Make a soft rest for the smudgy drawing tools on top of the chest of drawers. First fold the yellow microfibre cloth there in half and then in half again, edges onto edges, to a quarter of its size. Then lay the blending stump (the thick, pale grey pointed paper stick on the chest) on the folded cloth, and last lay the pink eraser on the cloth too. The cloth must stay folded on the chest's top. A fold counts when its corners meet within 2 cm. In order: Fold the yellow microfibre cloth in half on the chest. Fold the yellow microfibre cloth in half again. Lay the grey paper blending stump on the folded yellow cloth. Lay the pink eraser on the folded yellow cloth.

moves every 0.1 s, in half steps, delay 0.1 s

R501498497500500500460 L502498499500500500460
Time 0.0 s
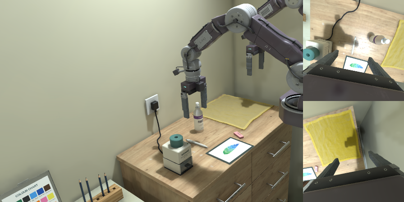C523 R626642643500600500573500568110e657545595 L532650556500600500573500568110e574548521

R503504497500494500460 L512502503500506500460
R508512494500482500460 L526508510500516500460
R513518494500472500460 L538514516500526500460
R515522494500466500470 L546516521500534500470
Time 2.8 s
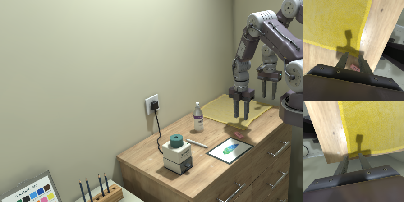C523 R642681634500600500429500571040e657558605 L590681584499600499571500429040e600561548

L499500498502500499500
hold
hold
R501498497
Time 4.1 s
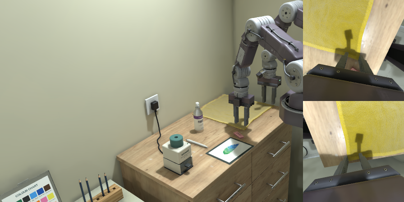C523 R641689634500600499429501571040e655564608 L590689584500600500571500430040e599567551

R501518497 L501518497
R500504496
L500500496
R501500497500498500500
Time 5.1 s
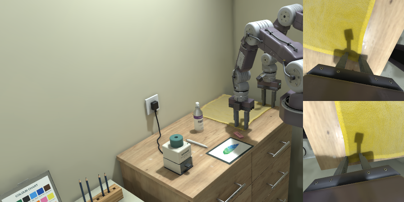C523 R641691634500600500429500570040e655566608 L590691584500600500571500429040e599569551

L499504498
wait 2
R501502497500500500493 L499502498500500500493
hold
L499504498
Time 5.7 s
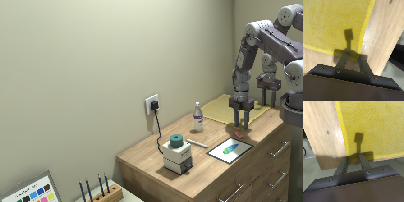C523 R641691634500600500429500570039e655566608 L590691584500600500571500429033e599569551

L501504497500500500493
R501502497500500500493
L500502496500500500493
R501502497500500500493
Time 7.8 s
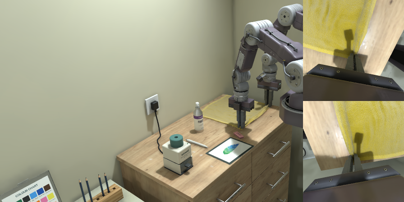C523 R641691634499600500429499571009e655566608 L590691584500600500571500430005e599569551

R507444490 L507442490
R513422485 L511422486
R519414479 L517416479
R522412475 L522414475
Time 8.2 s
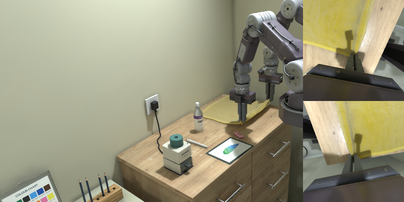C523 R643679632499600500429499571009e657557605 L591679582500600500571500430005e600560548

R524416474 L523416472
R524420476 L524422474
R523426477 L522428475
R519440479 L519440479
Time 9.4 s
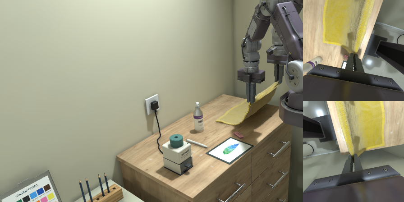C523 R650656626500600500429500571008e666537590 L598656576500600500571500430005e607541534

R467564534 L468566532
R461566541 L463566540
R455560546 L457560545
R451550548 L451552548
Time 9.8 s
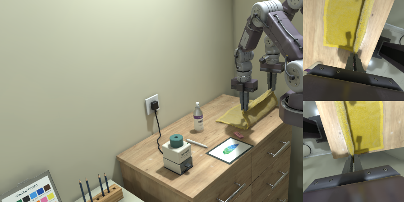C523 R642670635500600499429501571008e659550601 L591670584501600499571499430005e601553544

R449546549 L449548549
R447546549 L447546549
R451546548 L449546549
R456542543 L454544544
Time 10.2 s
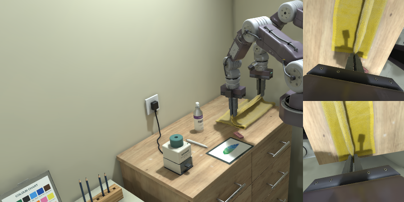C523 R631680645500600499429501571008e653566607 L580680595501600499571499430005e595569550

R464534533 L464536533
R475524522 L475524522
R487510510 L487510510
L496502502
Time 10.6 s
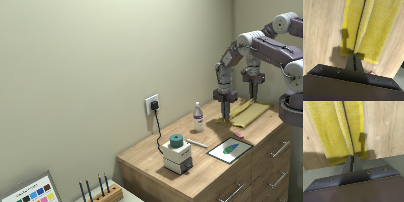C523 R625686651500600500429500571008e650575609 L574686600500600500571499430005e592580552

hold
hold
hold
hold
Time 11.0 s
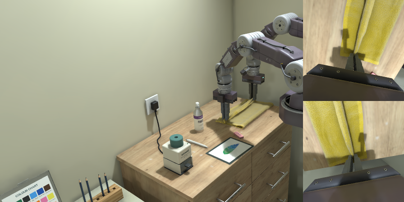C523 R625686651500600500429500571008e650575609 L574686601500600500571500430005e592580552

hold
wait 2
R501498497500500500540 L501498497500500500540
R499498498500500500540 L501498497500500500540
R499498498500500500540 L501498497500500500540
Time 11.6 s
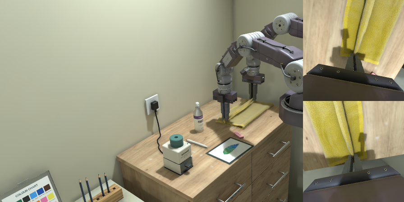C523 R625686651500600500429500571008e650576610 L574686601500600500571500430019e592580552

R501498497500500500540 L499498498500500500529
R501498497502500499540
R501496497502500499540
R500496496500500500526 L500498496
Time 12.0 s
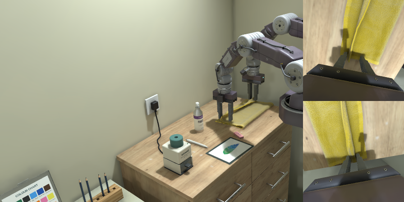C523 R625686651500600500429500571049e650575609 L574686601500600500571500430064e592580552

hold
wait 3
R499498498
hold
hold
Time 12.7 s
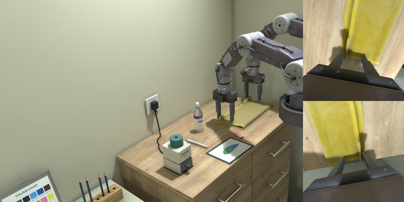C523 R625686651500600500429500571064e650575609 L574686601500600500571500430064e592580552

hold
R498466501 L498466501
R495434502500502500500 L491436500500498500500
R495426502500512500500 L481432476500488500500
R497440497500522500500 L469452448500478500500
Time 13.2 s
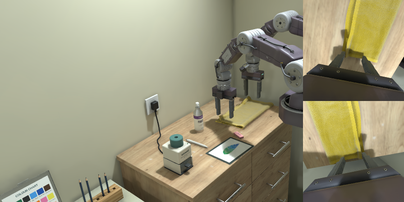C523 R624677652500600500430500572064e651569608 L573678601500600500572500431064e592572550

R499464494500530500500 L460480428500470500500
R501486493500536500500 L457502416500464500500
R503498492500538500500 L457512416500460500500
R503498492500540500500 L458514420498460501500
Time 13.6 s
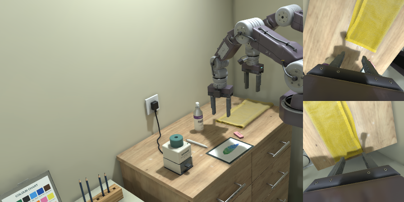C523 R624671651499600500449500586064e651565606 L564675586500600501586500449064e585562543

R503498492500540500500 L460512430498462501500
R505498491500538500500 L462508438498464501500
R506498493500538500500 L463504451500462500500
R504496494500538500500 L465502461500462500500
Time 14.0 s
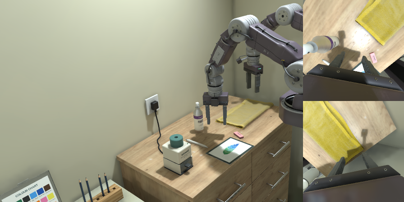C523 R625671650500600500476500597064e652564606 L556677572500600500597500476064e579560537

R503496492500538500500 L467502469498462501500
R503498492500538500500 L467500475498462501500
R504498494500538500500 L466500478500462500500
R504498494500538500500 L466500478500462500500
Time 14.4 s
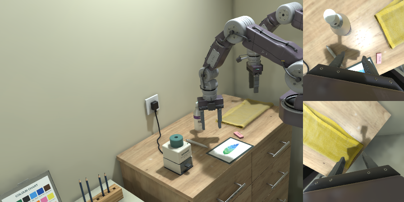C523 R626671649500600500504500600064e652563605 L548678566500600500600500504064e574561534

R505498491500538500500 L464500477500462500500
R505498491500538500500 L462500473500462500500
R503496492500538500500 L458502468499462503500
R503496492500536500500 L454502465499462503500
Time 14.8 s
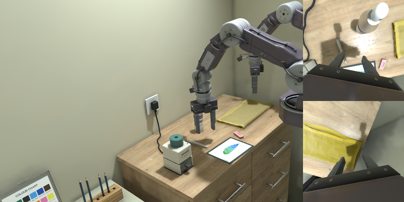C523 R626671648500600500532500595064e652562605 L540678561501600500595499532064e570562531

R503498492500536500500 L452502464500462500500
R504498494500538500500 L449502463500464500500
R506498493500536500500 L449504463500466500500
R506498493500532500500 L454504466500468500500
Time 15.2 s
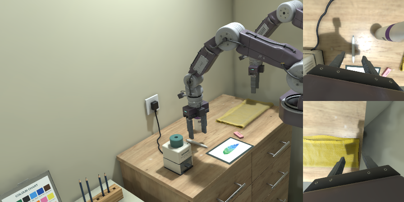C523 R627671647500600501557500582064e652561604 L529679553501600500582500557064e564565525

R504498494500526500500 L463502470499474503500
R502498495500520500500 L473500479499480503500
R503498497 L486498489
L498498495500496500500
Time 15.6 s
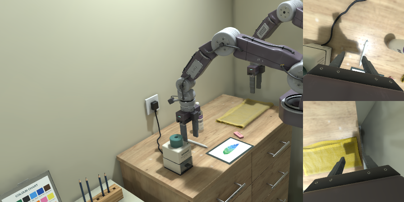C523 R627671646500600501570500571064e652560604 L522680548500600500572500570064e561567523

R502498499498500501500
hold
R502498499500500500500
hold
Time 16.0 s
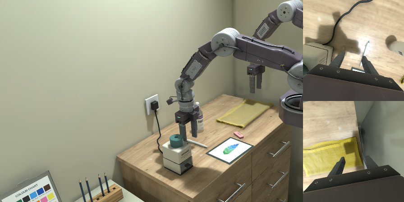C523 R627671646500600500571500570064e653561604 L522680548500600500570500571064e561567523

hold
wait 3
R504500498 L503498501
hold
hold
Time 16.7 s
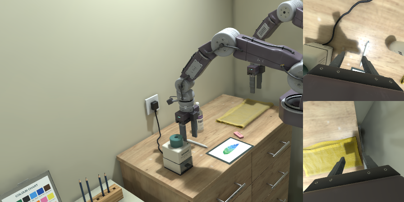C523 R628671646500600500571500571064e653560604 L522680548500600500570500571064e561567523

hold
R502528499500500500478
R502560499
R502576499
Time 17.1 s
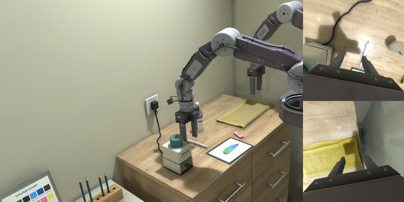C523 R628677646500600500571500571042e652565606 L522680548500600500570500571064e561567523

R502574499 L502500499
R502558499
R502538499
R502518499
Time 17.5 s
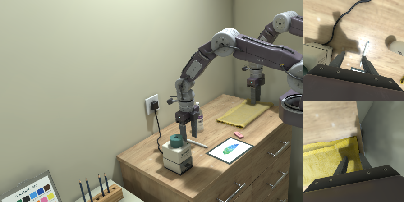C523 R628690646500600500571500571042e650574609 L522680548500600500570500571064e561567523

hold
hold
hold
R502502499500498500493
L502498499
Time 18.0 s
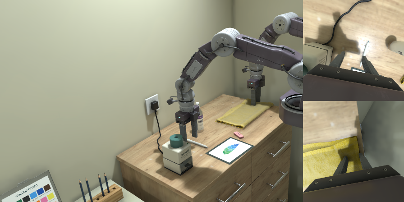C523 R628690646500600500571500571042e650575609 L522680548500600500570500571064e561567523

hold
R502502499500500500493
hold
R502502499500502500493
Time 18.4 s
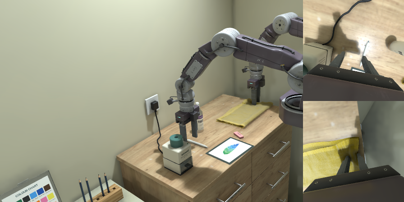C523 R628690646500600500570500571028e650575609 L522680548500600500570500571064e561567523

hold
R502504499500500500493
hold
R504502498500500500494
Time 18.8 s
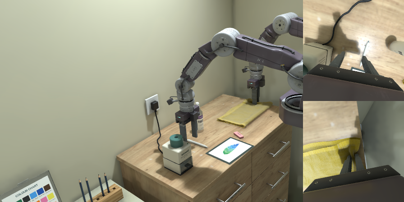C523 R628691646500600500571500571016e650575609 L522680548500600500570500571064e561567523

hold
R504504498500500500496
hold
hold
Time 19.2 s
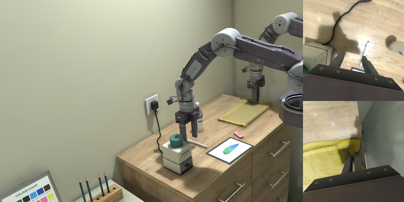C523 R627690646500600500571500571010e650575609 L522680548500600500570500571064e561567523

hold
R504504498500500500497
hold
R504502498499500498497
hold
R504504498500500500497
R504504498500500500504
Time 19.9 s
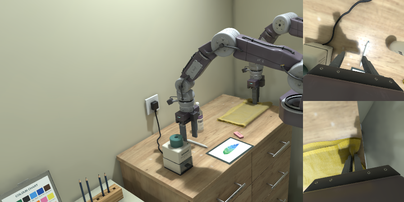C523 R627690646500600500571500571009e650575609 L522680548500600500570500571064e561567523

R501498497
R497474493
R489448485502500499500
R476432471505500496500
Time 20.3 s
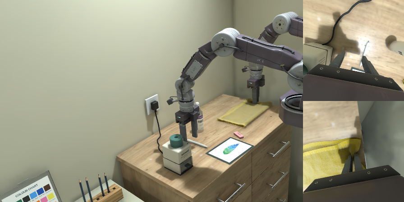C523 R627687645500600500571500571009e649570607 L522680548500600500570500571064e561567523

R464432459509500490500
R455442452513500485500
R451452447516500482500
R447466445518500481500
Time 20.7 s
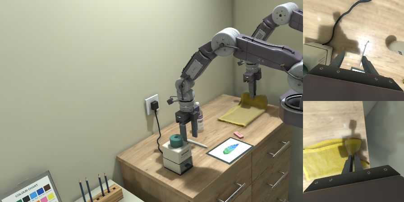C523 R619674637508599509570488570009e642560596 L522680548500600500570500571064e561567523

R445482444520500480500
R445498444520500480500
R446508441520500480500
R446516441519502483500
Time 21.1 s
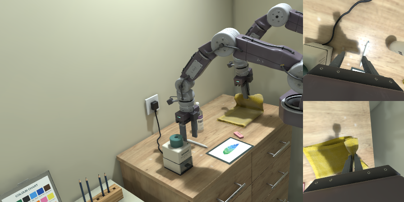C523 R608671626521596521567471568009e632562586 L522680548500600500570500571064e561567523

R445522444517500484500
R445524445515500485500
R451526447512500488500
R462522458509500492500
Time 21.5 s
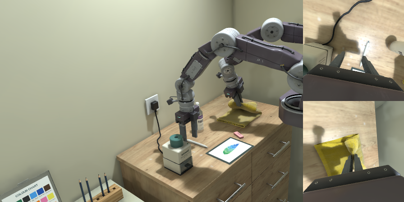C523 R594676613534588534562452562009e618580572 L522680548500600500570500571064e561567523

R474518470507500495500
R486508484504500498500
R498502495
hold
